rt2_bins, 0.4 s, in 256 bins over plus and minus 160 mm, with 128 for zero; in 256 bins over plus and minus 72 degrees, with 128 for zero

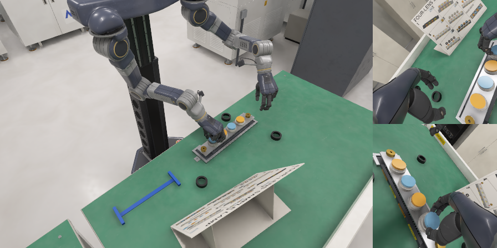R 420 5 69, 0 -1 -100, 87 49 0, 34, tips 15 22 124, 24 71 125, 7 71 125, -10 43 56, -22 42 51. L 480 243 172, -1 0 -100, -86 50 1, 51, tips 15 -14 124, 24 -80 125, 6 -80 125, -10 -40 66, -21 -39 60. Base. Camera 891 -544 906, -53 45 -72, 66 75 -3

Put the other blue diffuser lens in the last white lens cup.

0 128 128 121 128 128 128 205 128 128 128 128 128 128 128 128 128 128 128 128 128 128 128 128 128 128 128 128 128 121 128 128 128 128 128 128 128 128 128 128 128 128 128 128 128 128 128 128
